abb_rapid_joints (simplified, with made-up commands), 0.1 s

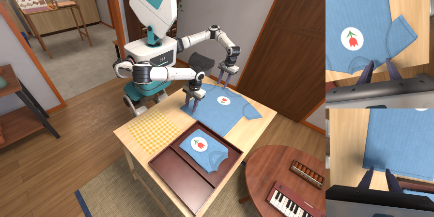R joints 115 12 -111 94 -66 75 -19, 430 -11 809, 0 0 -100, 100 7 0, 45. L joints 123 68 -122 106 -79 86 -58, 424 370 809, 0 0 -100, -100 4 0, 45. Torso joints 194. Base. Camera 806 -603 1504, -51 47 -72, 67 74 1
T_ROB_R: MoveAbsJ [114.5,11.8,-110.6,93.7,-66.3,74.7,-19.5], v10, fine, tool0;
T_ROB_R: g_MoveTo 44.7;
T_ROB_L: MoveAbsJ [123.2,68.1,-121.6,105.9,-78.6,86.5,-58.4], v10, fine, tool0;
T_ROB_L: g_MoveTo 45.4;
Set_torso [194.4];
Set_base [0.0,0.0,0.0];

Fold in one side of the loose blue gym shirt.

T_ROB_R: MoveAbsJ [113.2,11.4,-111.8,93.8,-67.4,73.0,-16.4], v100, fine, tool0;
T_ROB_L: MoveAbsJ [121.4,68.4,-122.2,106.1,-79.8,84.5,-55.5], v100, fine, tool0;
Set_base [-0.1,0.1,0.0];
